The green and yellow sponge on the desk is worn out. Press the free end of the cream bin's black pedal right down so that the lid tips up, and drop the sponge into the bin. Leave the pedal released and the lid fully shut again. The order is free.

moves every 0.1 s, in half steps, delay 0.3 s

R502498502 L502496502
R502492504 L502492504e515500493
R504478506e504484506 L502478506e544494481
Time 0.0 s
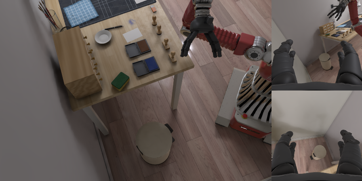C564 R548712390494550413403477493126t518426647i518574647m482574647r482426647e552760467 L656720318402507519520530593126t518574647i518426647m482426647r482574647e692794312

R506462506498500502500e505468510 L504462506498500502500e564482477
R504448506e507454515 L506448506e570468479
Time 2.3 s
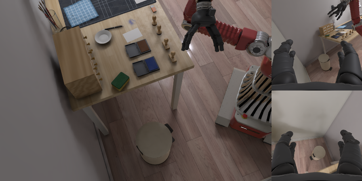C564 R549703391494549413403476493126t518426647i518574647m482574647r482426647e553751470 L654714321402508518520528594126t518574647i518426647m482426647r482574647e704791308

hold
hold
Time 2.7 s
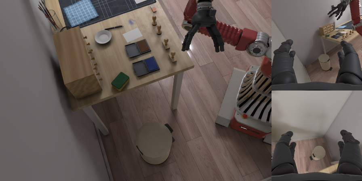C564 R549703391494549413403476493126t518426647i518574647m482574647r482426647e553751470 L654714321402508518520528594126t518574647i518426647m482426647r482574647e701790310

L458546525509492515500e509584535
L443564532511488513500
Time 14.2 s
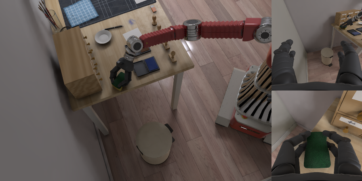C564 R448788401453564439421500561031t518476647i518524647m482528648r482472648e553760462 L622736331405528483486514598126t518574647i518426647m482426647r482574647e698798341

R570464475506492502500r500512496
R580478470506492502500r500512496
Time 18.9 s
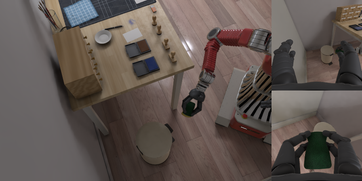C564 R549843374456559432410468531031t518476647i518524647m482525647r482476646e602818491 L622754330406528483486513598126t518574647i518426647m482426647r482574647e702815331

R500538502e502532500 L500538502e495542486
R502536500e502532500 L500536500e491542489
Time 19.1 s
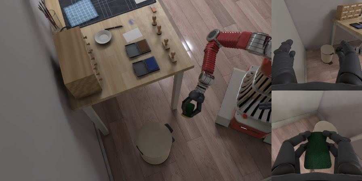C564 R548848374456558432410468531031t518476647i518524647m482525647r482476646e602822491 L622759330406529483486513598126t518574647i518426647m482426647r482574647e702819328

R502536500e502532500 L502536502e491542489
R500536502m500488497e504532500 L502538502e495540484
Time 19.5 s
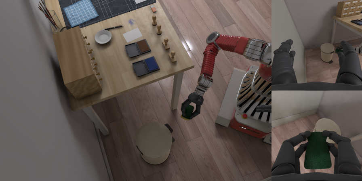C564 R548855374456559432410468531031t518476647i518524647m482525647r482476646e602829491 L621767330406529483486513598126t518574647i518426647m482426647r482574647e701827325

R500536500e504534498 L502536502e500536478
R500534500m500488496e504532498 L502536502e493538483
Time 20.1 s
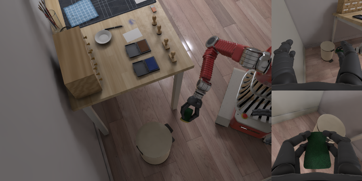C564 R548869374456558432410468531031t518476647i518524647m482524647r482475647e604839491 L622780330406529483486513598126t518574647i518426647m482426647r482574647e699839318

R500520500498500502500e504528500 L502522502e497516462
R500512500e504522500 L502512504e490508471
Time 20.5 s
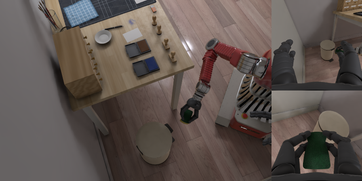C564 R549876374456558432410468531031t518476647i518524647m482523646r482475647e605846490 L622787330406529483486513598126t518574647i518426647m482426647r482574647e697846315

Rm500491497
hold
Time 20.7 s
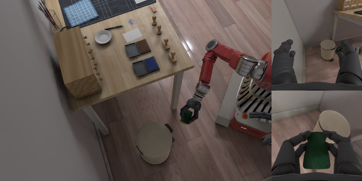C564 R548879374455558432411468531031t518476647i518524647m482523646r482475647e605848490 L622790330406528483486513598126t518574647i518426647m482426647r482574647e696847311

hold
R500520504498502498500t500498500i500502500m500492498r500510497e527520492
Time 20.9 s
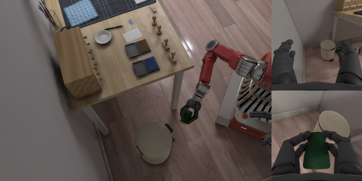C564 R548878374455557431411468531031t518476647i518524647m482523646r482475647e605848490 L622789331405528483486514598126t518574647i518426647m482426647r482574647e695846311

R498544506496506498500t500496500i500504500m500494498r500508497e553542482
R493566508494508498500i500503500m500495498r500507497e572556469
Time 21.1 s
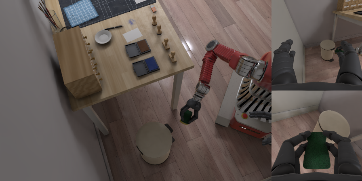C564 R548878374455557431411468531031t518476647i518524647m482524646r482475647e605848490 L622789331406528483486513598126t518574647i518426647m482426647r482574647e696846311

R491582507492510495500e577560460
R488590505492512493500m500494498r500507498e568554455
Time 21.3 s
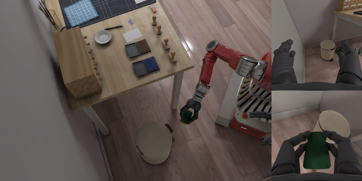C564 R548880374455557431411468532032t518476647i518524647m482524646r482475647e607850490 L622789331406528483486513598126t518574647i518426647m482426647r482574647e696846311

R486598503495514492500r500506498e545544455
R484598503497516490500e538544449
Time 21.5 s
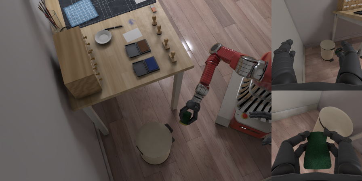C564 R547887374454556432411470535038t518473647i518527647m482526646r482475646e615856487 L622790331406528483486513598126t518574647i518426647m482426647r482574647e696847311

R482598503497518488500e537546441
R478598500497518486500e525542438
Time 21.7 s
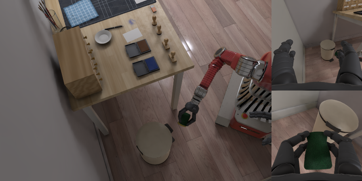C564 R546897375452556432412473540038t518473647i518527647m482527646r482474646e622862482 L622789331406528483486513598126t518574647i518426647m482426647r482574647e695846311

R476596498499518486500m500492499r500507499e508536442
R476596496501520486500
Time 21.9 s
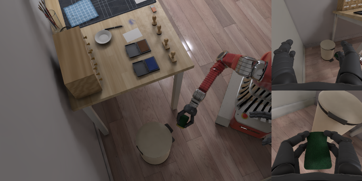C564 R544908375450556434414477545039t518473647i518527647m482528646r482473646e626866477 L622789331406528483486513598126t518574647i518426647m482426647r482574647e696847311

R474596494501520484500
R471594492501520482500
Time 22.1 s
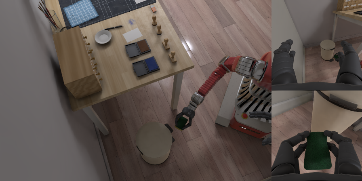C564 R541920375449558437416482551039t518473647i518527647m482528646r482473646e629871470 L622789331406528483486513598126t518574647i518426647m482426647r482574647e696846311

R471590490503522482500
R473582488503520482500m500491498
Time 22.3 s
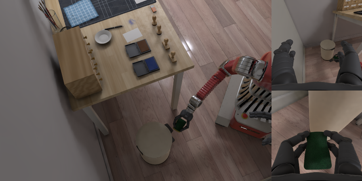C564 R539931375448561440419487557039t518473647i518527647m482528647r482472646e629875463 L622790331406528483486513598126t518574647i518426647m482426647r482574647e696847311

R475572488503518482500
R479556492503514484500
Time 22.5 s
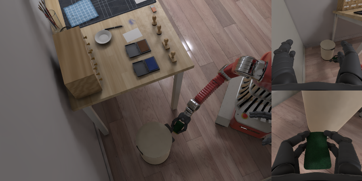C564 R535941374448564444423492563039t518473647i518527647m482528647r482472646e627878456 L622789331406528483486513598126t518574647i518426647m482426647r482574647e696846311

R486538493505510488500
R492518497
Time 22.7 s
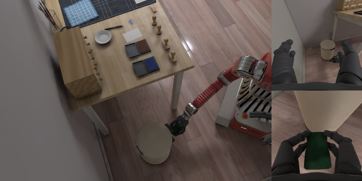C564 R532951372448569449428496569039t518473647i518527647m482528647r482472646e625881448 L622789331406528483486513598126t518574647i518426647m482426647r482574647e696846311

hold
hold
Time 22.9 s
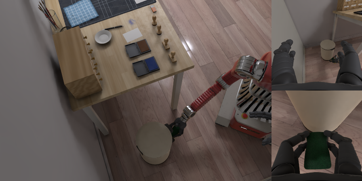C564 R530958372449572453431500573039t518473647i518527647m482528647r482472646e622883443 L622789331406528483486513598126t518574647i518426647m482426647r482574647e696846311

Rm500490498r500509499
R498500500
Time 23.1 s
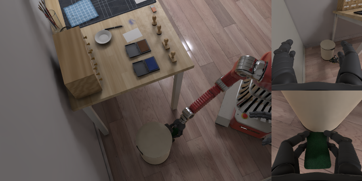C564 R529961371450574455433500574039t518473647i518527647m482528647r482472646e621883440 L622789331406528483486513598126t518574647i518426647m482426647r482574647e696847311

R488512493
R481524489r500509498
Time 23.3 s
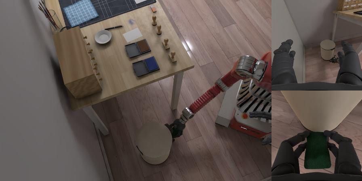C564 R529961371450574455433500574039t518473647i518527647m482528647r482472646e621883440 L622789331406528483486513598126t518574647i518426647m482426647r482574647e696847311

R483530489
R486532493
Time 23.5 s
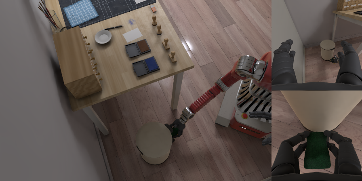C564 R529961371450574455433500574039t518473647i518527647m482527647r482472647e620883439 L622789331406528483486513598126t518574647i518426647m482426647r482574647e696847311

R494530496
R498522498
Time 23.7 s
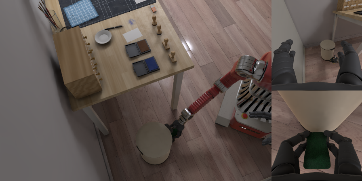C564 R527964370450574455433500574039t518473647i518527647m482527647r482472647e617883437 L622789331406528483486513598126t518574647i518426647m482426647r482574647e696847311

R500518500
R502522502m500492498
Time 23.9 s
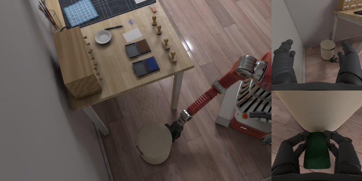C564 R525968369450574455433500574039t518473647i518527647m482527647r482472647e614883435 L622789331406528483486513598126t518574647i518426647m482426647r482574647e696847311

R504526502
R506532502
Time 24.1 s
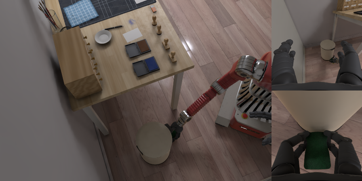C564 R525970369450574455433500574039t518472647i518527647m482527647r482473647e612883434 L622789331406528483486513598126t518574647i518426647m482426647r482574647e696847311

R506534502m500493499
R506532502
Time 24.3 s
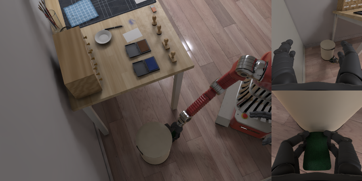C564 R524971369450573454433500574039t518472647i518527647m482526646r482473646e611882434 L622789331405528483486513598126t518574647i518426647m482426647r482574647e696847311

R506530502m500494500
R506526502
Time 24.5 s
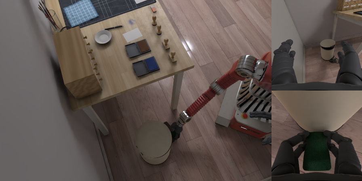C564 R524973369450573454433500574039t518472647i518527647m482526645r482472646e610882433 L622789331405528483486513598126t518574647i518426647m482426647r482574647e696847311

hold
R504512502500502498500i500501499m500494500
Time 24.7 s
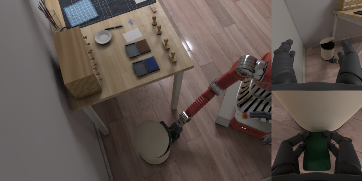C564 R524975369450573454433500574039t518472647i518527647m482526645r482472646e608882433 L622789331406528483486513598126t518574647i518426647m482426647r482574647e696847311

R504508502m500494500r500509499
Rt500501500
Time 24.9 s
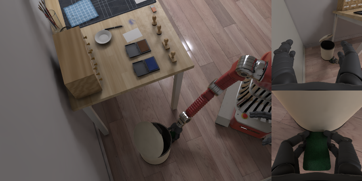C564 R524977369450574455433500574039t518472647i518527647m482526645r482472646e607882432 L622789331406528483486513598126t518574647i518426647m482426647r482574647e696847311

Ri500501500m500494500
hold
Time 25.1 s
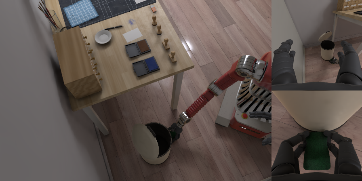C564 R525978369450574455433500574039t518472647i518527647m482527646r482472646e607882431 L622789331406528483486513598126t518574647i518426647m482426647r482574647e696847311

R504490502498498502500i500500501r500509499
R512450507491496509500
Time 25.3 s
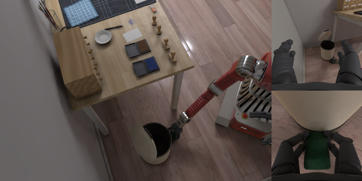C564 R525978369450574455434500575039t518472647i518528646m482527646r482472647e607882431 L622789331406528483486513598126t518574647i518426647m482426647r482574647e696847311

R515410511485496515500
R517392513481494519500t500499500r500509498e558492579
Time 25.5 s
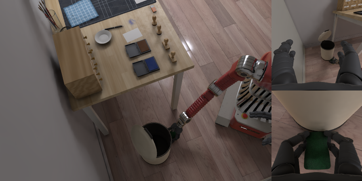C564 R525978369450574455434500575039t518473647i518528646m482527647r482472647e607882431 L622789331406528483486513598126t518574647i518426647m482426647r482574647e696847311

R515384513478494520500m500492498e548484582
R513352513474492526500m500491498
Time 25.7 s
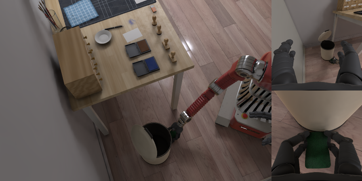C564 R526974369448571453432500574039t518473647i518528647m482529648r482473647e610882436 L622790331406528483486513598126t518574647i518426647m482426647r482574647e696847311

R513318513468490532500
R509288511459488537500m500491497r500508498
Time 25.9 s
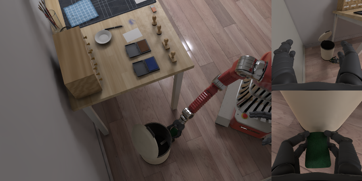C564 R527962371445564447431500572039t518473647i518528647m482529648r482473647e617882444 L622789331406528483486513598126t518574647i518426647m482426647r482574647e696847311

R504246506451484544500
R483242487451484542500m500491497r500508497
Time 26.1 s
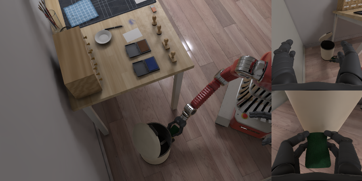C564 R529947372441554440429500571039t518472647i518528647m482529648r482473647e621879454 L622789331406528483486513598126t518574647i518426647m482426647r482574647e696847311

R428340441474490520500
R381430407498496500500
